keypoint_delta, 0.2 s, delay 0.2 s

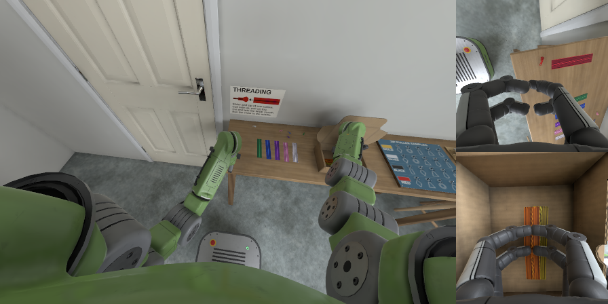R 617 734 421, 34 94 -5, -14 0 -99, 0, tips 18 -6 131, 18 5 132, -18 8 130, -18 -9 130. L 10 675 388, 3 97 26, 29 -26 92, 0, tips 0 0 146, 18 -11 108, -18 -11 109, -18 12 109. Base. Camera 750, 0 84 55, 100 0 0

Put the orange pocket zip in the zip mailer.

R500500500502500511499500488t500492500i500508498m500506500r500495500 L500500500t500500500i500500500m500500500r500500500 B500500500
